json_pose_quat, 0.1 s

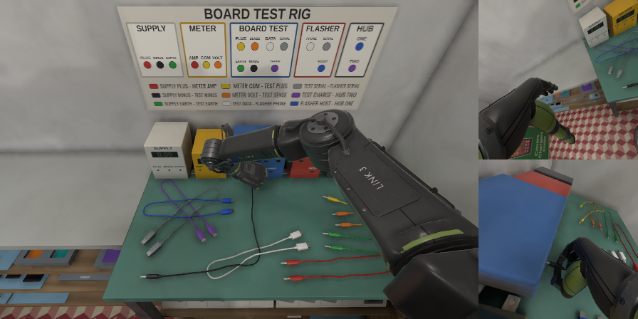R 575 -234 25, 32 -13 -94, -41 -91 -1, 0, tips 18 35 106, 19 55 107, 7 45 62, -10 43 56, -22 42 51. L 332 328 258, 0 0 -100, -100 0 0, 96, tips 15 12 123, 21 -106 124, 4 -106 125, -13 -107 122, -28 -104 102. Base. Head -19 42. Camera 100 -24 586, 70 -24 -67, -32 -95 0
{"right": {"position": [0.575, -0.234, 0.025], "rotation": [0.032, 0.963, -0.207, 0.172], "gripper": 0.000, "thumb": [0.018, 0.035, 0.106], "index": [0.019, 0.055, 0.107], "middle": [0.007, 0.045, 0.062], "ring": [-0.010, 0.043, 0.056], "little": [-0.022, 0.042, 0.051]}, "left": {"position": [0.332, 0.328, 0.258], "rotation": [0.003, 0.707, -0.707, 0.001], "gripper": 0.096, "thumb": [0.015, 0.012, 0.123], "index": [0.021, -0.106, 0.124], "middle": [0.004, -0.106, 0.125], "ring": [-0.013, -0.107, 0.122], "little": [-0.028, -0.104, 0.102]}, "base": [0.000, 0.000, 0.000], "head": [-0.328, 0.736]}

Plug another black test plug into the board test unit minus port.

{"right": {"position": [0.579, -0.238, 0.024], "rotation": [0.033, 0.962, -0.208, 0.171], "thumb": [0.022, 0.055, 0.094], "index": [0.023, 0.038, 0.096], "middle": [0.007, 0.044, 0.063], "ring": [-0.010, 0.044, 0.055]}, "left": {"rotation": [0.002, 0.707, -0.707, 0.000]}}
